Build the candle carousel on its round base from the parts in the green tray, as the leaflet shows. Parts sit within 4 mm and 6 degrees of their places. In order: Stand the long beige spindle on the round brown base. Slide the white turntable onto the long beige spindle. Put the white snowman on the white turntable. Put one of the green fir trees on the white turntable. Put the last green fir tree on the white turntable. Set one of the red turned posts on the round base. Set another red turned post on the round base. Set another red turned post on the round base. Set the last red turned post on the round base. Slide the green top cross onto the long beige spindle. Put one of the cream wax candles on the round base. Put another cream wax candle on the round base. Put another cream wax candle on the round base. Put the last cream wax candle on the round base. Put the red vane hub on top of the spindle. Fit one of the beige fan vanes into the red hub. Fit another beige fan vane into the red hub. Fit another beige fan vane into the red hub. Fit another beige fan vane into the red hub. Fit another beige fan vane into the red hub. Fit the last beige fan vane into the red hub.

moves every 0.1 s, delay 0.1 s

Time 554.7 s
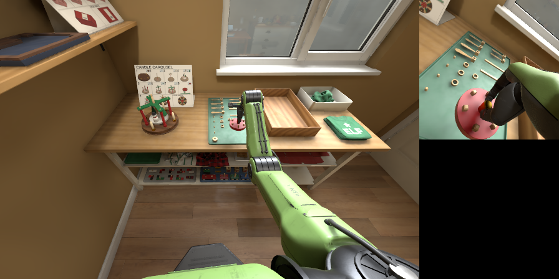C547 R546620401500600500512500599005t515533625i516561626m507544565r490542558e550600310

R535457491500511500500
R535458491500510500500
R534459492500510500500
R533460492499509500500
R527466493499507500500
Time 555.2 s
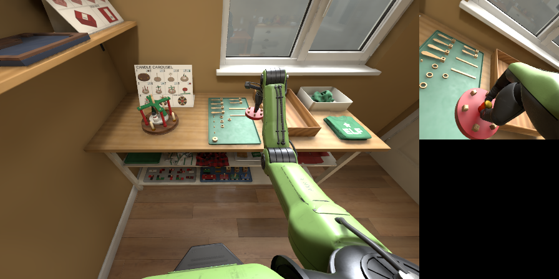C547 R564598397500600501531499595005t515533625i516561626m507544565r490542558e560591313

R520475494500505500500
R511487496500503500500
hold
R501499500t502508498i500491497
hold
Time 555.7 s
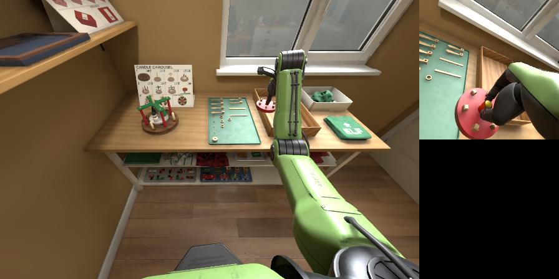C547 R571589395500600500537500593005t515533625i516561626m507544565r490542558e563587315

B500500501
B504500507
B510500518
B518500532
R497502503 B525501545
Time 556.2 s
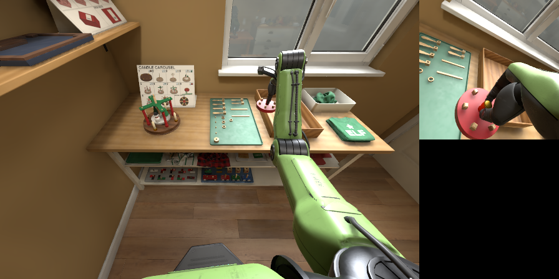C547 R571589395500600500537500593005t516533625i515560626m507544565r490542558e561587318

B531502556
B536502564
R499500500t499509498 B540502569
R499499500 B542503575
B543503579
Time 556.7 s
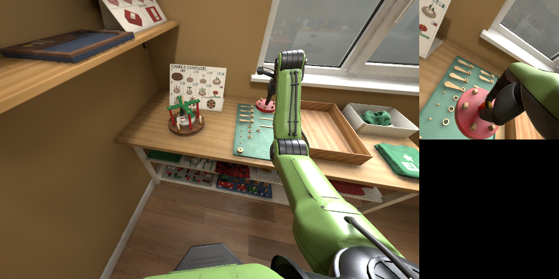C547 R570589395500600500537500593005t516532625i515560626m507544565r490542558e559587319

B542503576
R499499499 B541503572
B538503568
B533502559
B528502549
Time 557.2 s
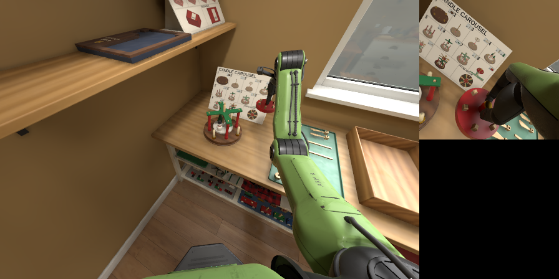C547 R570589395500600500536500593005t515533625i515560626m507544565r490542558e560587317

B522501538
R501498498 B514501525
B506501512
R502498497
hold
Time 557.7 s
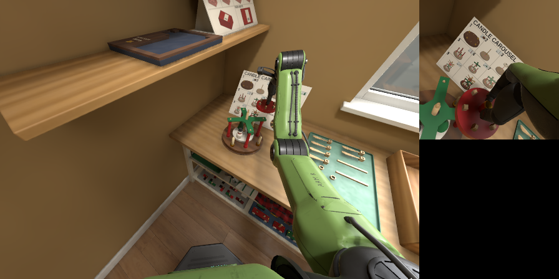C547 R571589394500600500537500593005t515533625i515560626m507544565r490542558e563587314

hold
hold
hold
hold
hold
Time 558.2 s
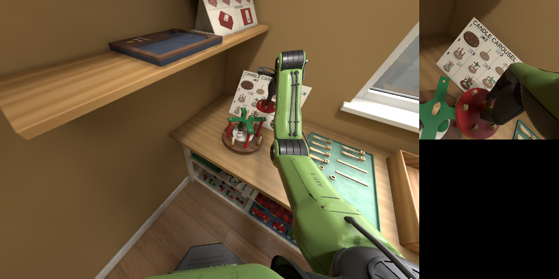C547 R571589394500600500537500593005t515533625i515560626m507544565r490542558e563587315

R487501502500496500500
R473503505500492500500
R462504507499489500500
R458505508499488500500
R466509506500491500500
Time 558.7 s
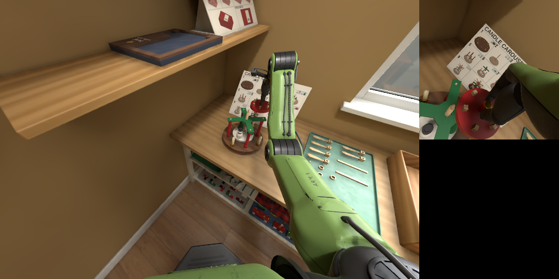C547 R559591396500600499525501597005t515533625i515560626m507544565r490542558e555587316

R479512504500494500500
R491509502
hold
hold
hold
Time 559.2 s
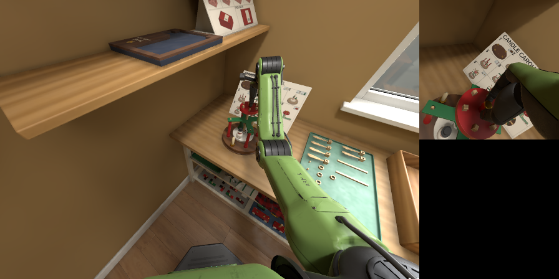C547 R552594398500600499517501598005t515533625i515560626m507544565r490542558e552589316

R499500500
R499502501
R500505500
R500507500
hold
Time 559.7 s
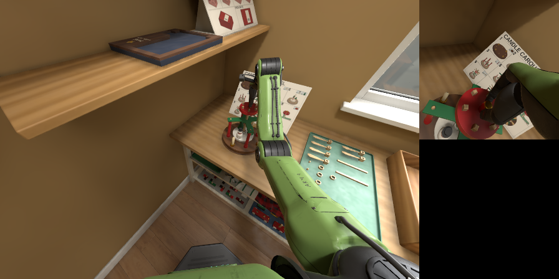C547 R552596398500600499518501598005t515533625i515560626m507544565r490542558e552590315

hold
hold
R500504499
R500508500
R500507500
hold
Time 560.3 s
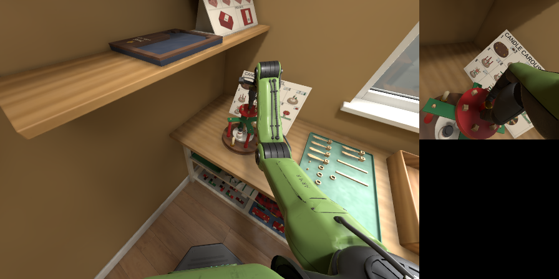C547 R552599398500600499518501598005t515533625i515560626m507544565r490542558e552592314

hold
R500500500
Rt501507498i501494498
Rt500502499i500498499
Rt500499500i500501500
Rt500498500i500502500
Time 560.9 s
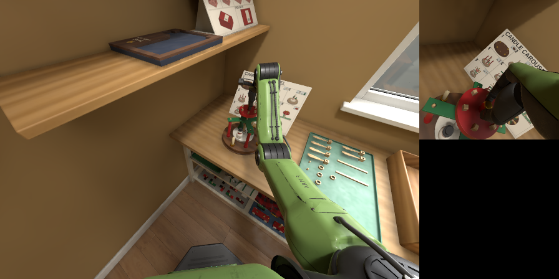C547 R552599398500600499518501598007t515531625i515562626m507545565r490542558e552592314

Rt500497500i500503500
Rt500496500i499504500
Rt500494500i499505500m500499503r500499504
Rt500496500m500498504r500499505
Ri500502500m500500503r500499506
Rm500500502r500499504
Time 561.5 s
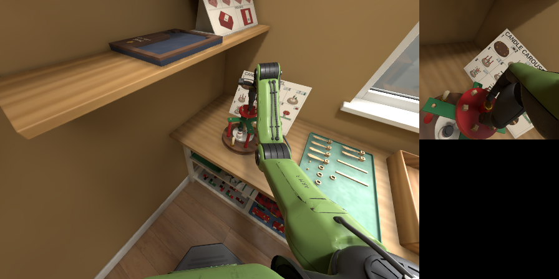C547 R552599398500600499518501598015t515525625i515568626m507543568r490541562e552592314

R500499499m500500502r500499503
R500492500499499500500
R502486500499499499500t500501500m500500502
R510483499500499498500m499500502
R521487498500499496500m499500502
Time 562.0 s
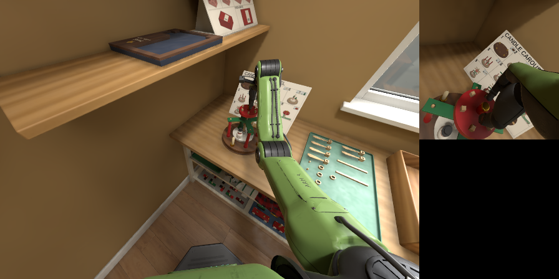C547 R553595398501600498517502599015t515525625i515568626m507543570r490540566e553589316

R533504499499500494500m500500502
R541523499499501493500m500500502
R543534498499502492500
R543535498499502492500t500501500i500498500m500501502
R542534497499502492500
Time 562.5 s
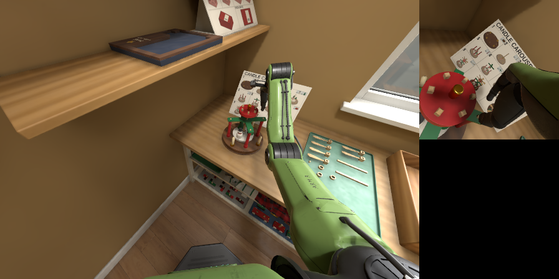C547 R572603397513599497518501598014t515526625i515568626m506543573r490540566e562593312

R541533497499501492500
R534528498499501494500
R526520499500500495500
R514511499500500497500
hold
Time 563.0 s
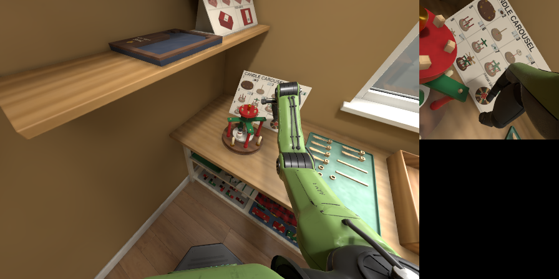C547 R590617397524597495520500598013t515527625i515567626m506544574r490540566e569597307

hold
R500499499
B501500499
B502500491
B503500476
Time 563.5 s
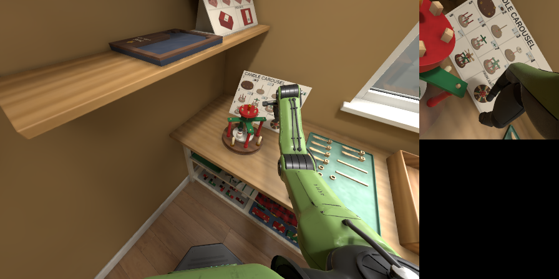C547 R590618397524597495520500598013t515527625i515567626m506544574r490540566e570597307

R501500500 B506500459
B508500444
R502500500 B510499432
B510499426
B511499425
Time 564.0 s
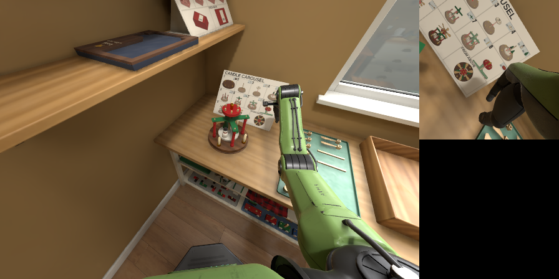C547 R591618396524597495520500598013t515527625i515567626m506544574r490540566e572597306

B511499427
B510499434
B508500446
B506500462
R499499499 B503500480
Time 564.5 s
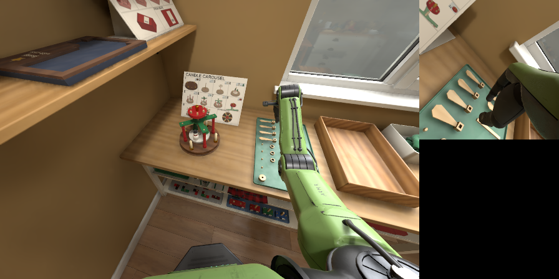C547 R590618396524597495520500598013t515527625i515567626m506544574r490540566e571597307

R498500500
R498500500
hold
hold
R500500500
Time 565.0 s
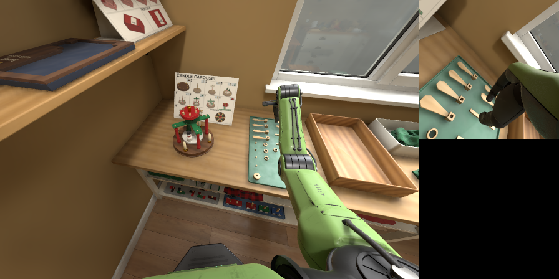C547 R590618397524597495520500598013t515527625i515567626m506544574r490540566e570597307

hold
hold
hold
hold
R500511500
R500524500
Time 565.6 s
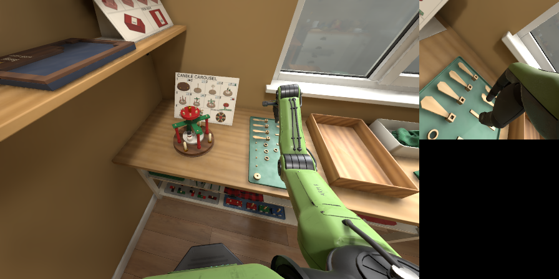C547 R590618397524597495520500598013t515527625i515567626m506544574r490540566e570597307

R500537500
R500542500500499500500
R500545499
R500544499500498500500
R500536500
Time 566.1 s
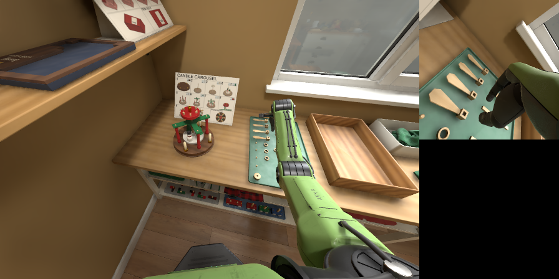C547 R590638396524597495519501598013t515527625i515567626m506544574r490540566e569604303

R499526500501499500500
R500514500
hold
hold
hold
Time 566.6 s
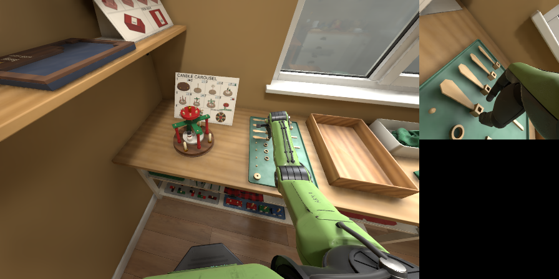C547 R590648397524597496517500598013t515527625i515567626m506544574r490540566e568605302

R500507500500499500500
R500514501
R499518501
R500515501
R500509500
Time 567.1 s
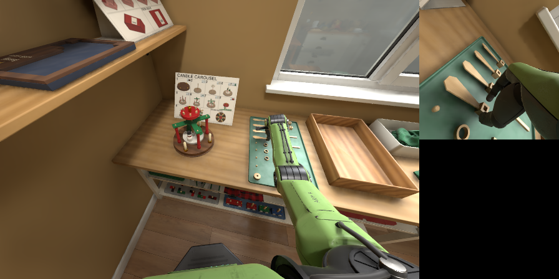C547 R590654397523597496516500599013t515527625i515567626m506544574r490540566e567606302

R499503500500500500500
hold
Rt500506500i500495500
Ri500494500
Rt500507500i501494500
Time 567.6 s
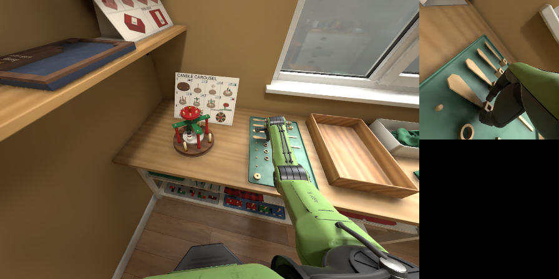C547 R590655397523597496516500599008t515531625i515563626m506544574r490540566e567606302

Rt500502500i501493500
Rt500504499i500496499
Rt500506498i500495498m500500498r500501498
Rt501507498m500500497
Rr500500497
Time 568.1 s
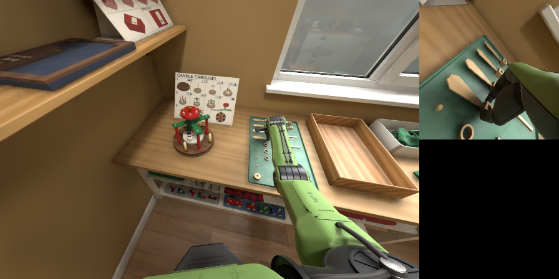C547 R590655397523597496516500599006t515532625i515561626m506544573r490541564e567606302

Rm500500497r500500497
hold
Rm500500497r500501498
R500499500
R500493500
R499485500500501500500
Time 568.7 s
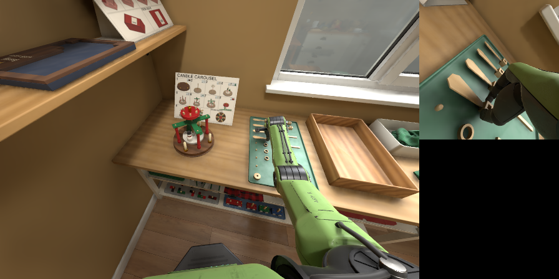C547 R590654397523597496516500599006t515532625i515561626m507544569r490541561e567606302

R493475499
R485468497500499500500
R473465495500496500500
R465465493500494500500
R461465493500492500500
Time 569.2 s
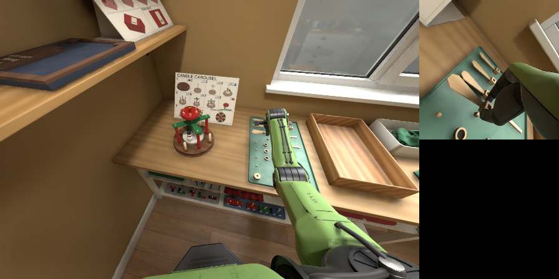C547 R582640395523597497513500599005t515532625i515561626m507544568r490541560e565608301

R460465493500491500500
R459464493499491501500
R460464493499491501500
R460464493500490500500
R460464493500489500500
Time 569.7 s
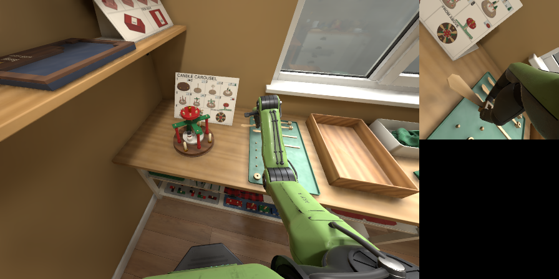C547 R562621391523597501497499600005t515532625i515561626m507544568r490541560e556608303

R460464493500488500500
R460464493499488500500
R460464493499488501500
R460464493500488501500
R461465493500488501500
